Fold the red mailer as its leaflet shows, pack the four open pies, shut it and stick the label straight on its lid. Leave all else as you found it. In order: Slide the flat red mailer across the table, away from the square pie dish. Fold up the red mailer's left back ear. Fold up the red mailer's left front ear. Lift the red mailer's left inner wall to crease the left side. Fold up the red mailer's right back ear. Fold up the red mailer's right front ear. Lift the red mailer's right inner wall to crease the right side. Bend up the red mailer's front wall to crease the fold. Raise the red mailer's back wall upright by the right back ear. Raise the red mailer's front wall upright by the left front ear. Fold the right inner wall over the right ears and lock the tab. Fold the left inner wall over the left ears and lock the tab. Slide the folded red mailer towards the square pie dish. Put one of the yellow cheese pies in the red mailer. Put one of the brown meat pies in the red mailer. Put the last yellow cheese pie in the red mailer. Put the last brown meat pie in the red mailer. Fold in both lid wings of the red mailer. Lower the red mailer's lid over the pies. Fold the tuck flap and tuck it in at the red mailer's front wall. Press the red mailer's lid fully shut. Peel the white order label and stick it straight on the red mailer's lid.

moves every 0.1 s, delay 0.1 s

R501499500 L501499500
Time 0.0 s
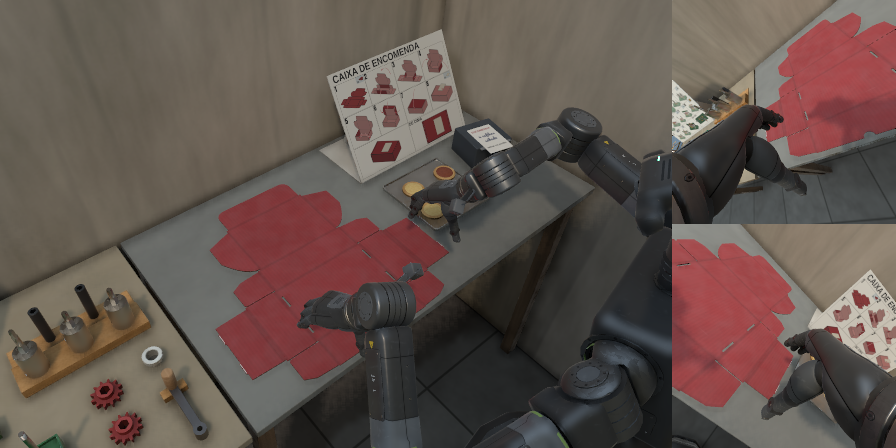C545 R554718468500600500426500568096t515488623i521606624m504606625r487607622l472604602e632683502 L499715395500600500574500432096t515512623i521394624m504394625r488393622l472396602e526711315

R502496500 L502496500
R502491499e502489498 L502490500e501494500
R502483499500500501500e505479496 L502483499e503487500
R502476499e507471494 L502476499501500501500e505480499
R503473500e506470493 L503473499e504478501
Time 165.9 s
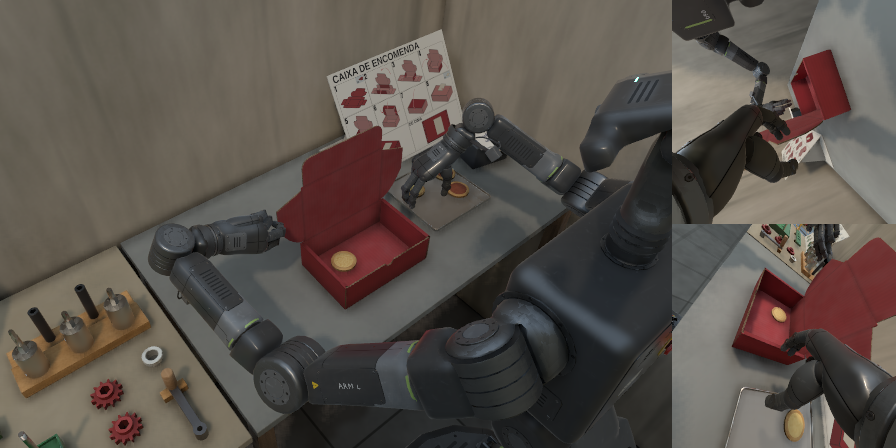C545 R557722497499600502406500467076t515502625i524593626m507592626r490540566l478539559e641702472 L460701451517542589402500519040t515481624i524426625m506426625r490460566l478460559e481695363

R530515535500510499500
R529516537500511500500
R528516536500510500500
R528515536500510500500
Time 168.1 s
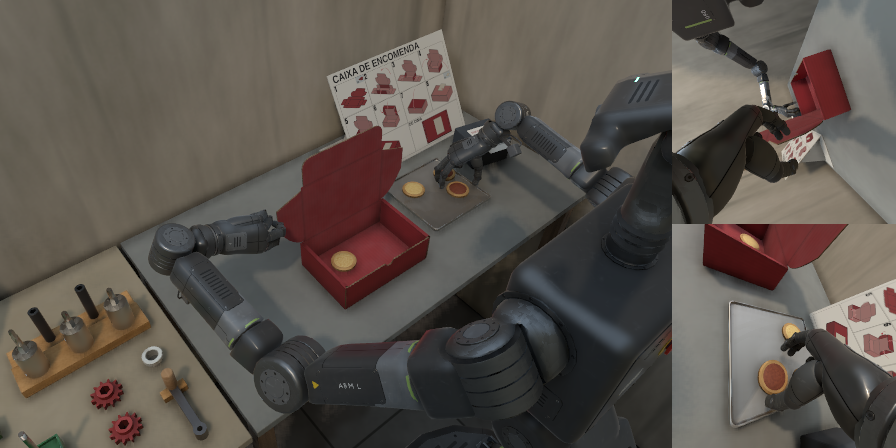C545 R581741529500600502400500496076t515502625i524593626m507592626r490540566l478539559e650701471 L460701451517542589402500519040t515481624i524426625m506426625r490460566l478460559e481695363

R500509499
hold
hold
Rt500501500i500498500m500498500
Rt500503500i500496500m500495500
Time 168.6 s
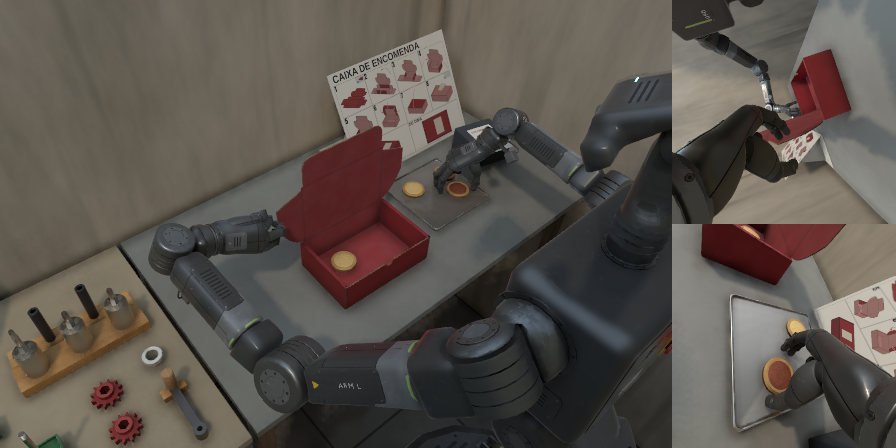C545 R581744528500600502400500497076t515502625i524592626m507592626r490540566l478539559e650702470 L460701451517542589402500519040t515481624i524426625m506426625r490460566l478460559e481695363

Ri500496500
Rt500503500i500496500m500495500
Rt500503500i500496500m500495500
Ri500496500m500495500
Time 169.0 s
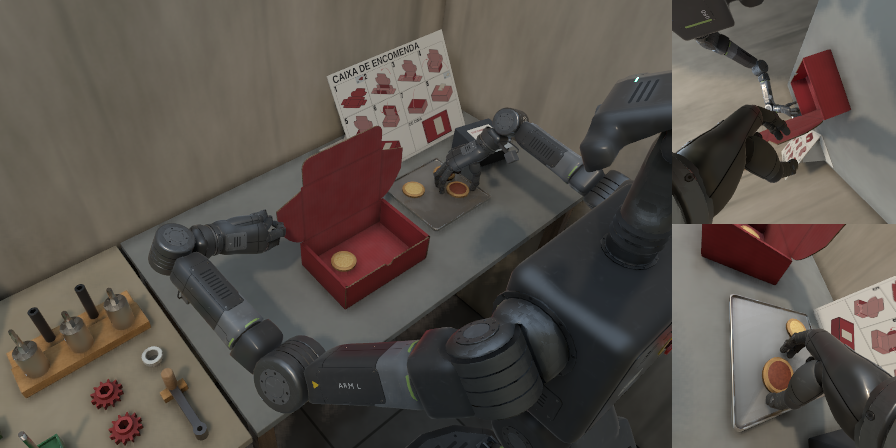C545 R581744529500600502400500497066t515505625i524587626m507586626r490540566l478539559e650702470 L460701451517542589402500519040t515481624i524426625m506426625r490460566l478460559e481695363

Rt500503500i500495500m500495500
Rt500503500i500495500m500495500
Ri500495500m500494500
Rt500503500i500495500m500494500
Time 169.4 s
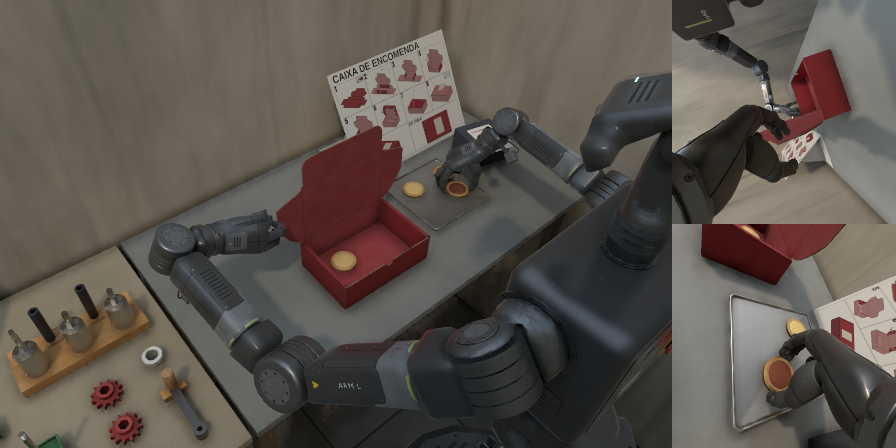C545 R581744529500600502400500497058t515508625i524581626m507580626r490540566l478539559e650702470 L460701451517542589402500519040t515481624i524426625m506426625r490460566l478460559e481695363

Rt500498500i500495500m500500499
Ri500495500
Ri500495500
Rt500499500i500495500
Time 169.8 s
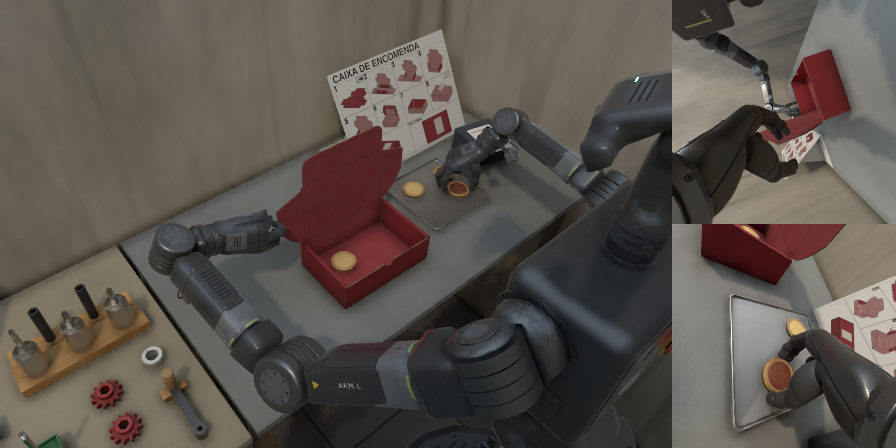C545 R581744529500600502400500497057t515506625i524576626m507580625r490540566l478539559e650702470 L460701451517542589402500519040t515481624i524426625m506426625r490460566l478460559e481695363

Rt500503500i500499500m500499500
Rt501508500i499498499m500497500r500500498l501500498
Ri499499499r500500497
Ri499496499m500497500l501500497
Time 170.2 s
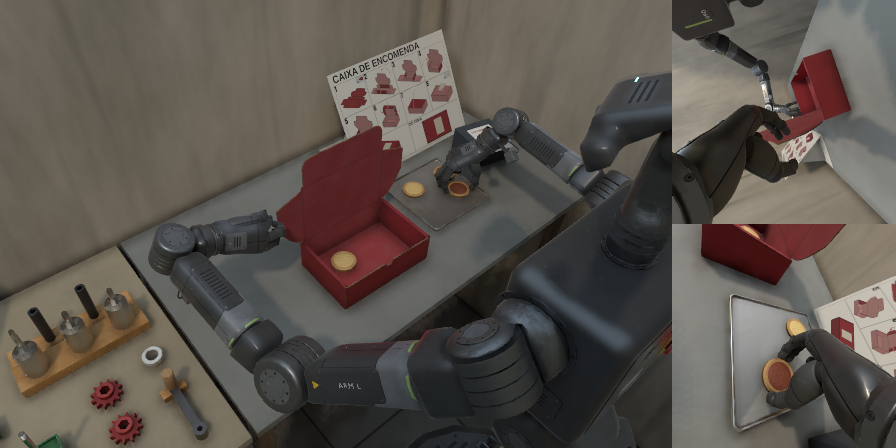C545 R581744529500600502400500497055t515507625i524576625m506578625r490540564l479539558e650702470 L460701451517542589402500519040t515481624i524426625m506426625r490460566l478460559e481695363

Rt500506500i500495500m500497500r500500497
Rr500500497l500500498
Ri500495500l500500498
Rt500506500r499500497l500501498
R501496499
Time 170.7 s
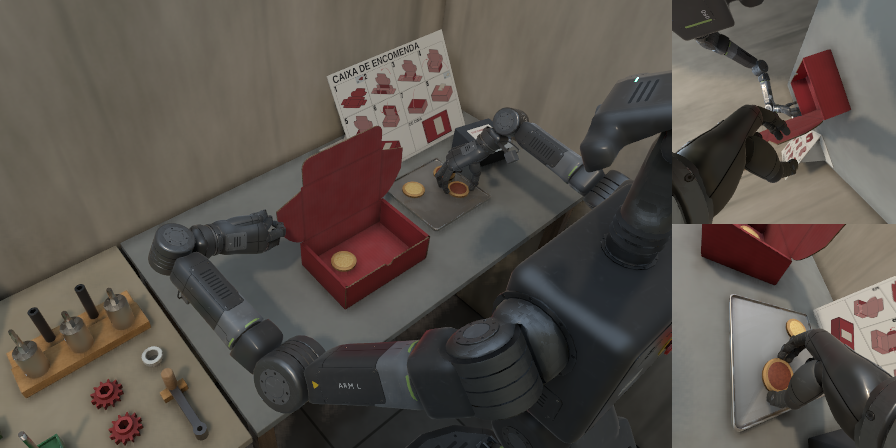C545 R581744529500600502400500497053t515508625i524574626m507577625r491540561l479539555e650702470 L460701451517542589402500519040t515481624i524426625m506426625r490460566l478460559e481695363

R501490499500499500500
R500480499500497500500t501507499i499495499m500497499r500501499l500501499
R499471497500494500500t500506499i500495499m500495499
R492469488500491500500t500505500i500496500m500495500r500502499
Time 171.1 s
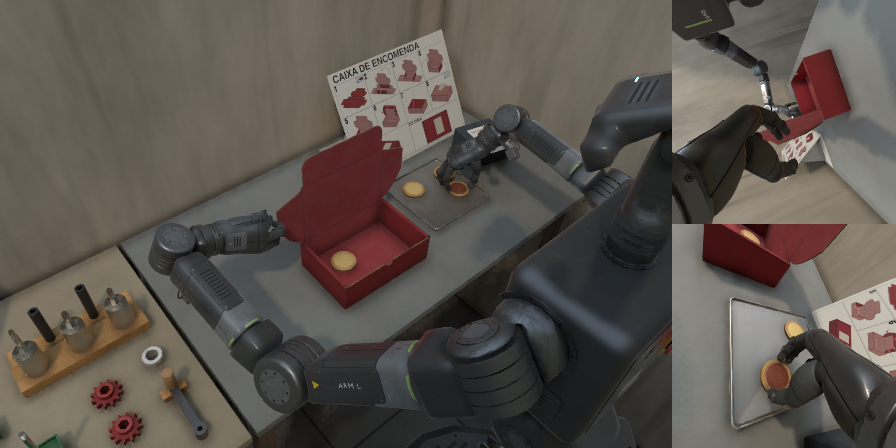C545 R581739528500600502400500494043t515514624i523570625m506575625r490541559l478541553e650699472 L460701451517542589402500519040t515481624i524426625m506426625r490460566l478460559e481695363

R482474474500490500500t500502501i500500501m500500501r500499507l501498506
R483486476500493500500t500504501i500497501m500497501
R492494487t500505500i500496500m500496500
Rt500506500i500494500m500495500l500500502
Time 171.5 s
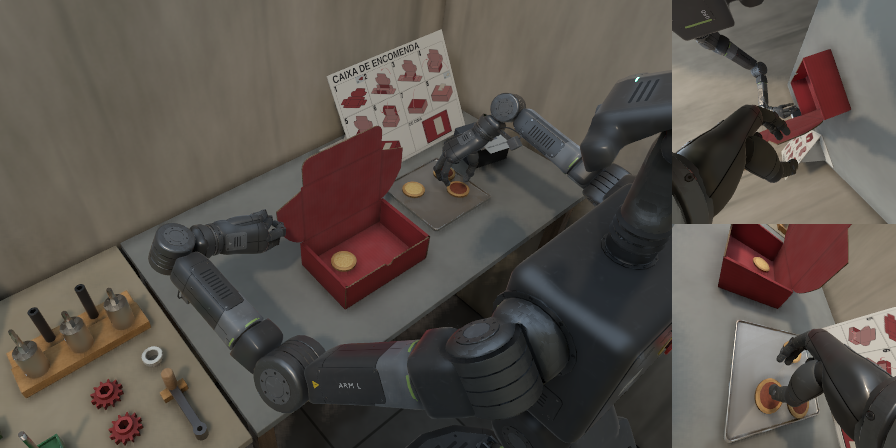C545 R576731521500600502401500484036t515518625i523567626m506571625r490540565l479539558e649699472 L460701451517542589402500519040t515481624i524426625m506426625r490460566l478460559e481695363

Rt500507500i500494500m500495500
R501499499t500506500i500495500m500496500
Rt500506500i500494500m500495500
Rt500506500i500494500m500495500
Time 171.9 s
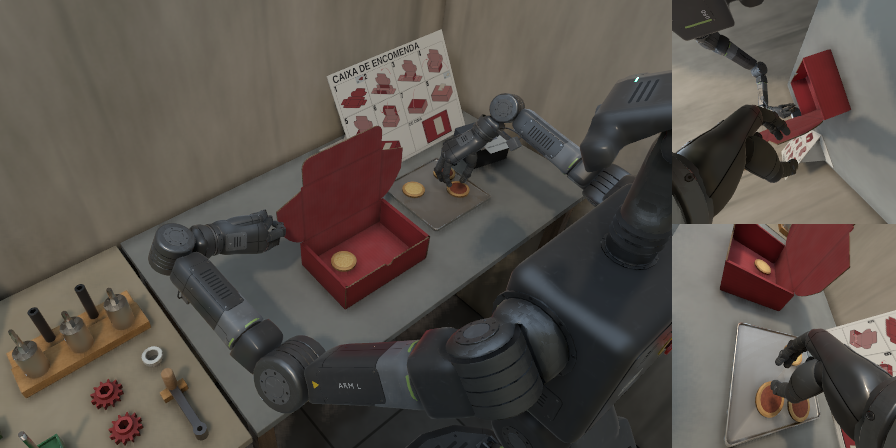C545 R576731521500600502401500484022t515526625i524560626m506565625r490540566l479539560e650699472 L460701451517542589402500519040t515481624i524426625m506426625r490460566l478460559e481695363

Rt500506500i500494500m500495500
Rt500506499i500494499m500495500
Rt500506499i500495499m500495500
Rt499506500m500495500
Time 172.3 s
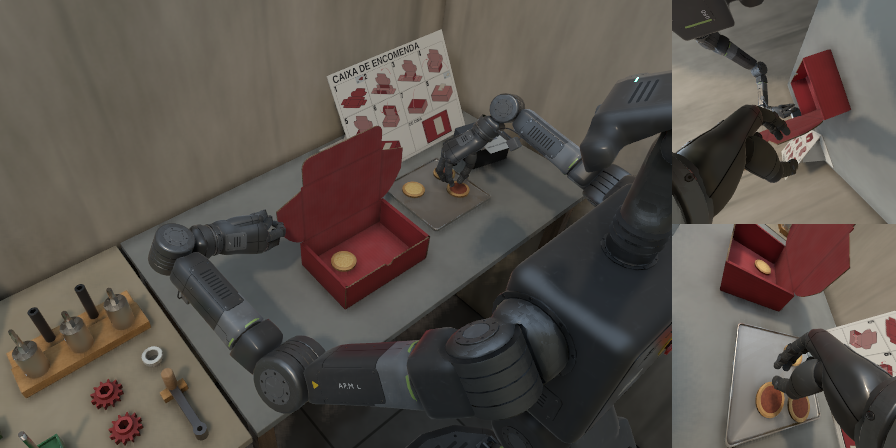C545 R576731521500600502401500484008t516533624i524553625m506559625r490540566l479539560e650699472 L460701451517542589402500519040t515481624i524426625m506426625r490460566l478460559e481695363

Ri500498500m500495500
Rt500504500m500495500
R501499500500501500500t500496500i500510500m500506500
R503501503500503500500t500490500i501518502m500513500
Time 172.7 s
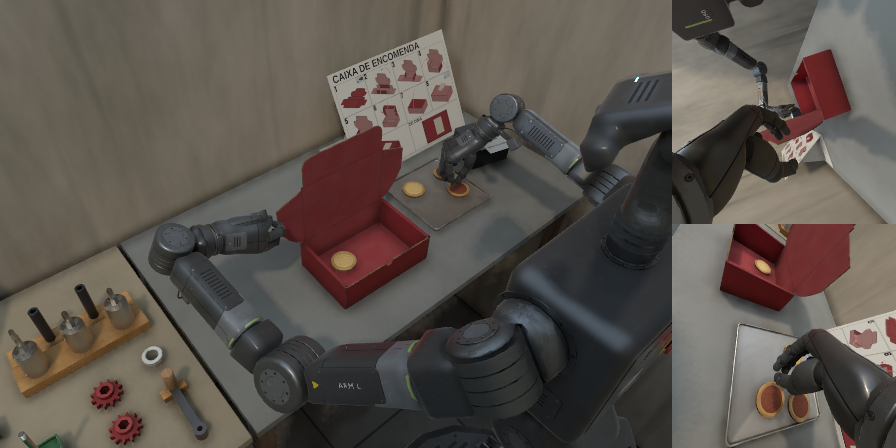C545 R576731521500600502401500484000t515538624i524550625m506553625r490540566l479539560e650699472 L460701451517542589402500519040t515481624i524426625m506426625r490460566l478460559e481695363

R505502505500506500500t500484500i500517501m500518500
R506503506500507500500t500482500i500519500m500519500
R505503506500508500500t500481500i499518499m500518500
R505503506501508500500t500481500i500520499m500518500
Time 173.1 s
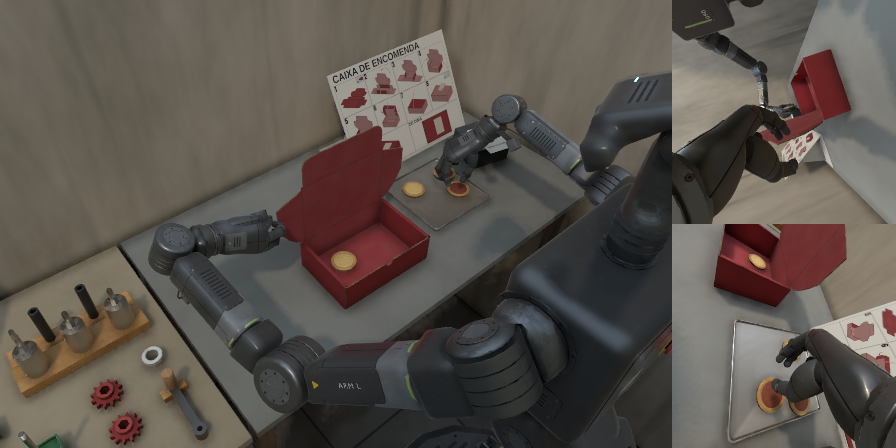C545 R577732523500600501400500491037t515521625i524572626m507574625r490540566l479539560e651700471 L460701451517542589402500519040t515481624i524426625m506426625r490460566l478460559e481695363

R505503506501508500500t500482500i500518500m500517500
R505502506500507500500
R505503506500507500500
R506503506500507500500
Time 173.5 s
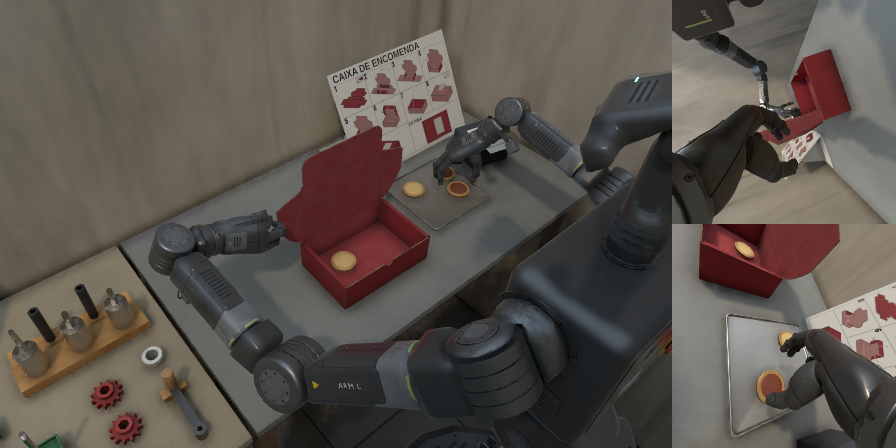C545 R579734526500600502400500502076t515501625i524593626m507592625r490540566l479539560e652700470 L460701451517542589402500519040t515481624i524426625m506426625r490460566l478460559e481695363

R506503506500507500500
R506502506500508500500
R505502505500507500500
hold
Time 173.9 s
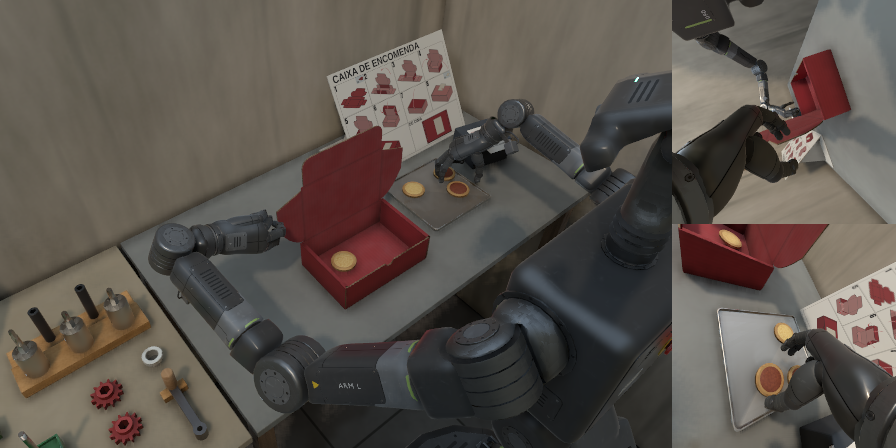C545 R581735529500600501401500512078t515500625i524593626m507593625r490540566l479539560e654701470 L460701451517542589402500519040t515481624i524426625m506426625r490460566l478460559e481695363

hold
R500499499
hold
Rm500499500
R499507499t500502500
R499518499t500500499i500501500
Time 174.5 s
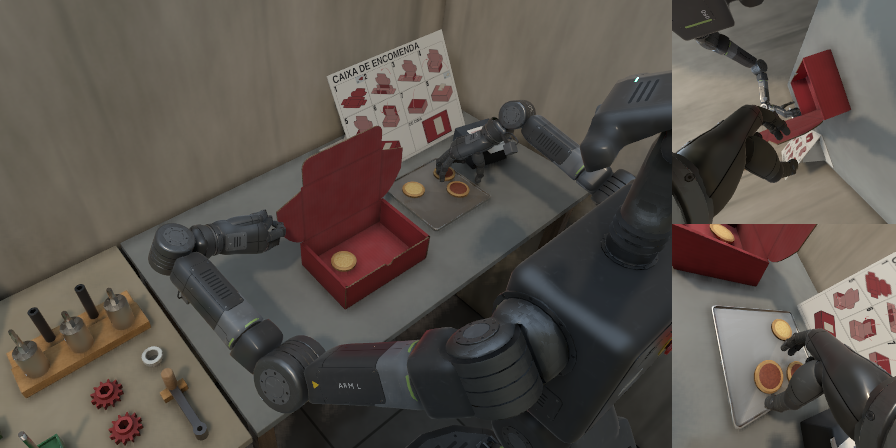C545 R582736529500600501401500514078t515500625i524593626m507593625r490540566l479539560e654701469 L460701451517542589402500519040t515481624i524426625m506426625r490460566l478460559e481695363

R499523499t500502500m500499500
R500519499t500506501i500497500m500497500r500501498l500501498
R500511499t500500501i500499499m499500500r500501500l501500500
Rt500499500m500501500r500500501
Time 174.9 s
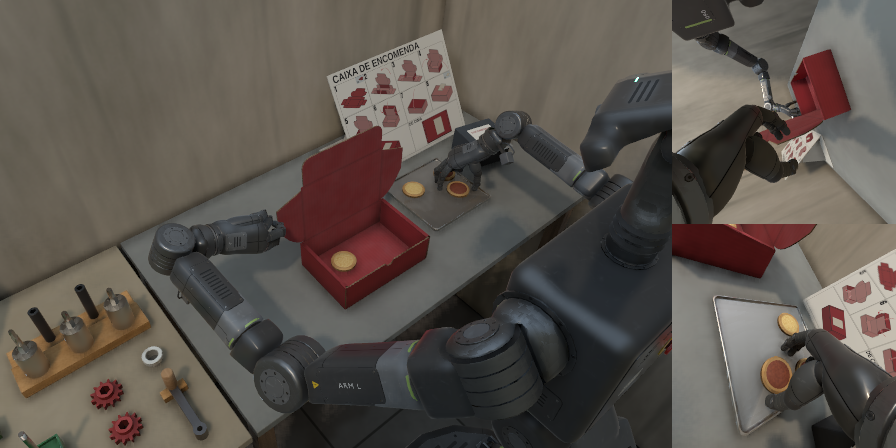C545 R581744529500600501401500514072t515504625i524592626m506591625r490541565l479539558e653703468 L460701451517542589402500519040t515481624i524426625m506426625r490460566l478460559e481695363

Rl500500501
Rt500498499i500498500m500498500
Rt500503499i500493500m500495500
Rt500504500
Rt500505500i500494500m500495500
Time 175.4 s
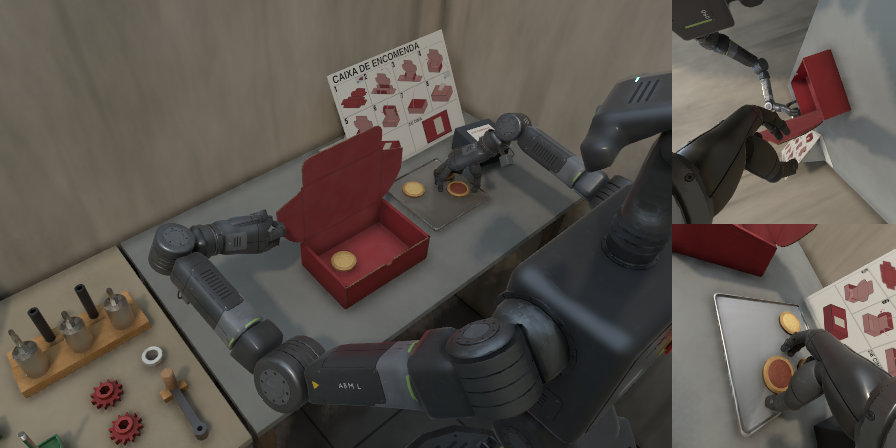C545 R581745529500600501401500514071t515503624i524588625m506589625r490540566l478539559e653703468 L460701451517542589402500519040t515481624i524426625m506426625r490460566l478460559e481695363

Rt500506500i500494500m500495500
Ri500494500m500495500
Rt500505500i500494500m500495500
Rt500505500i500495500m500495500
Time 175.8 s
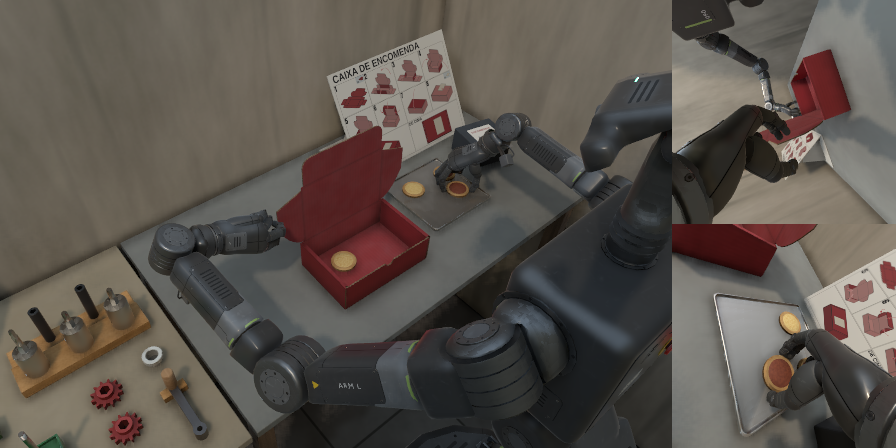C545 R581745529500600501401500514059t515509624i524581625m506584625r490540566l478539559e653703468 L460701451517542589402500519040t515481624i524426625m506426625r490460566l478460559e481695363

Rt500501500i500500501m500495500
Ri500501500m500495500
Rt500503500i500499500m500499500
Rt501509500i499496500m500499500r500500498l501500498
Rr500500497
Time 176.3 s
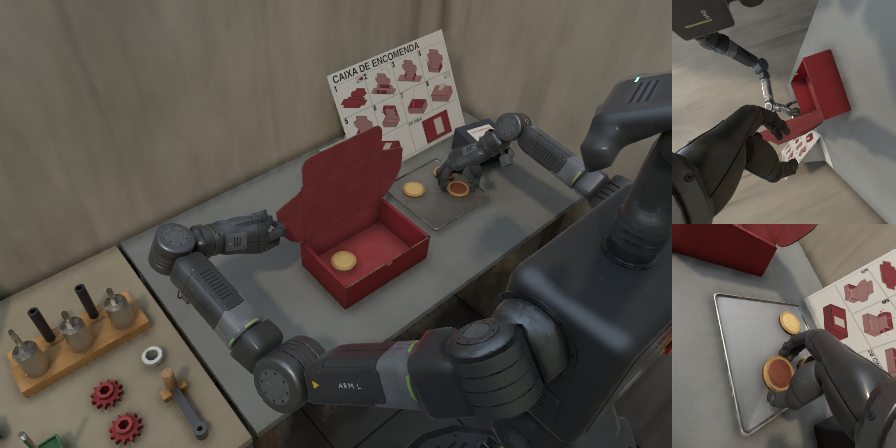C545 R581745529500600501401500514056t515509624i524580625m506580625r490540566l479539559e653703468 L460701451517542589402500519040t515481624i524426625m506426625r490460566l478460559e481695363

Rt500508500m500497500l501500497
Ri500496500m500496499r500500497
Rr500500497l500500498
Ri500496499r500500497l500500498
hold
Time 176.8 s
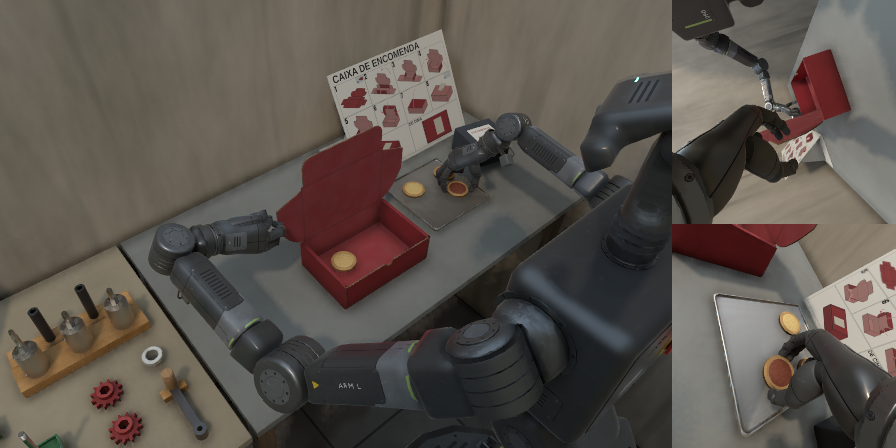C545 R581744529500600501401500514054t515511624i524580626m506579625r490540562l479540556e653703468 L460701451517542589402500519040t515481624i524426625m506426625r490460566l478460559e481695363

R500497499r500501498l500501498
R500491499
R500482499501497500500
R499472497501492500500r500501499l500501499
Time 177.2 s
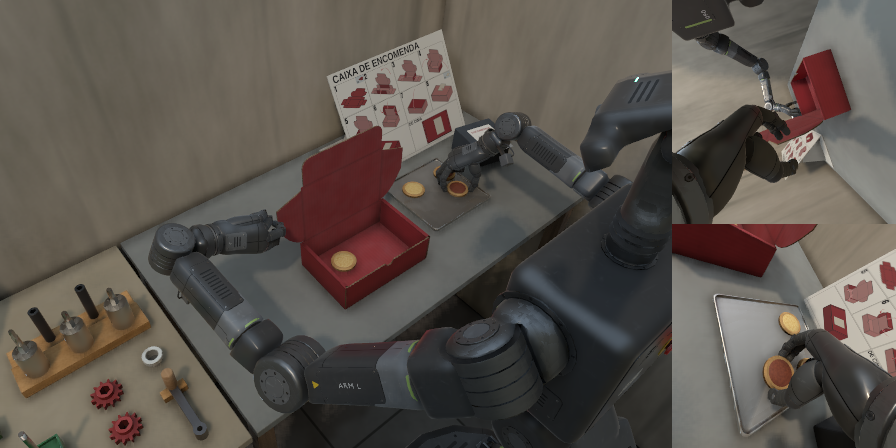C545 R581743529500600501401500514053t515511624i524579625m506579625r490541560l479540554e653702468 L460701451517542589402500519040t515481624i524426625m506426625r490460566l478460559e481695363

R493468490500488500500
R483472476500486500500
R474478463500485500500
R469481455500485500500
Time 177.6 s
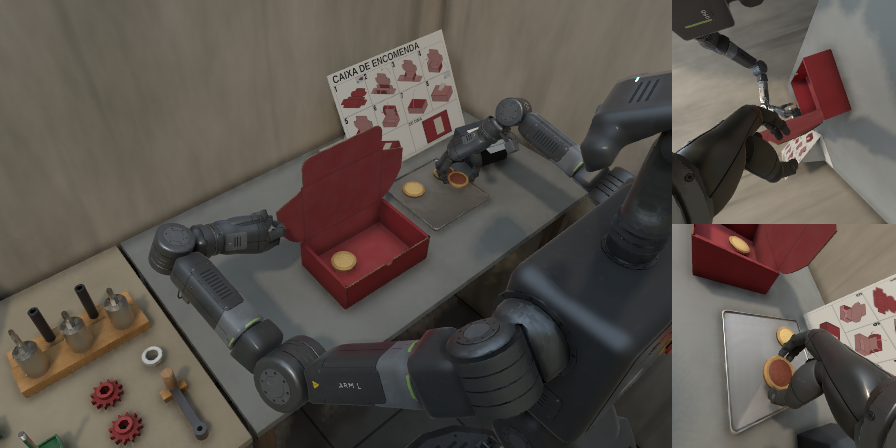C545 R577732524500600502400500498052t515511624i524579625m506579625r490541559l478541553e651700471 L460701451517542589402500519040t515481624i524426625m506426625r490460566l478460559e481695363

R469482455500485500500
R470482456500485500500
R469482456499485500500
R468483456499485500500t500507500i500496500m500497500r499501499
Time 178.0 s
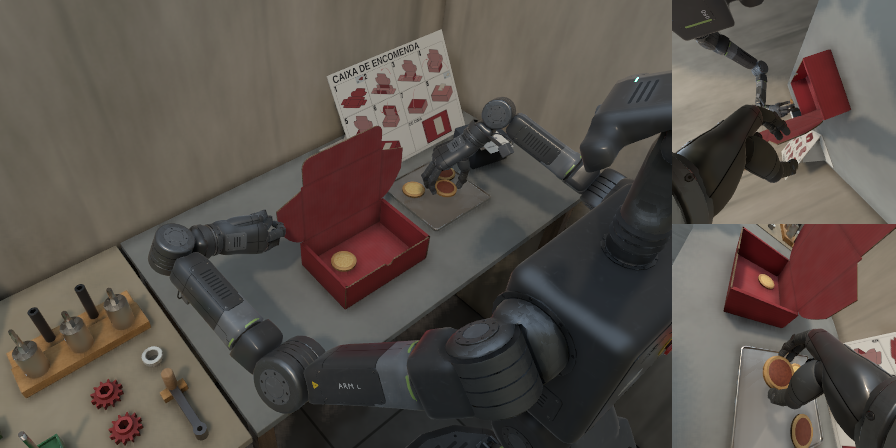C545 R565725507500600503403500477052t515512624i524579625m506579625r490541559l478541553e646701471 L460701451517542589402500519040t515481624i524426625m506426625r490460566l478460559e481695363

R467486457499486500500
R464491459500486500500
R461495461500485500500
R459497462500485501500
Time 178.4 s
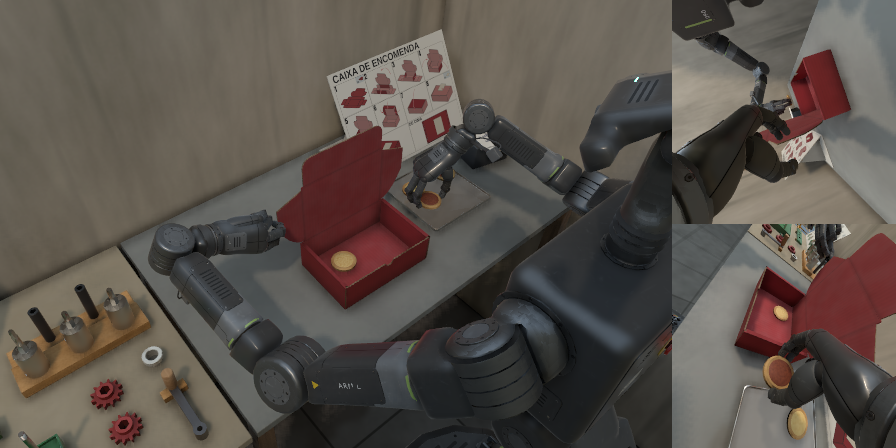C545 R551721490500600502409501459052t515512625i524578625m506579625r490542558l478541553e634702472 L460701451517542589402500519040t515481624i524426625m506426625r490460566l478460559e481695363

R460498462500486501500
R461499462500487501500
R461502461500490500500
R461507462499494500500
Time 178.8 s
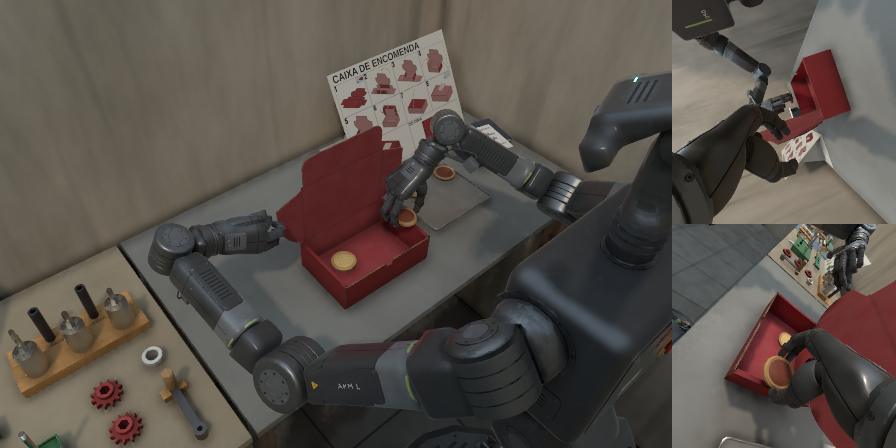C545 R535721475499600502419500442051t515512625i524578625m506579625r490542558l478541553e619702470 L460701451517542589402500519040t515481624i524426625m506426625r490460566l478460559e481695363

R462511463
R463514462
R467518464
R476526471
